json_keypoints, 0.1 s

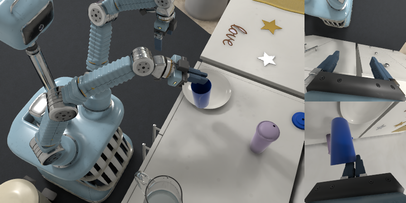R 570 154 199, 82 41 -40, -42 91 7, 9. L 334 353 92, 0 0 -100, 0 100 0, 94. Camera 689 -486 1032, -23 48 -84, 90 44 1
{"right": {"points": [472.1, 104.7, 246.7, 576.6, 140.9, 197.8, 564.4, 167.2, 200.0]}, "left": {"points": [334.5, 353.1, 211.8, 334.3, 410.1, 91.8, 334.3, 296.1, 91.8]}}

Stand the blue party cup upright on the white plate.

{"right": {"points": [467.4, 154.1, 232.5, 563.7, 205.4, 180.8, 548.8, 227.6, 182.1]}, "left": {"points": [334.5, 353.2, 211.8, 334.4, 410.2, 91.8, 334.4, 296.2, 91.8]}}
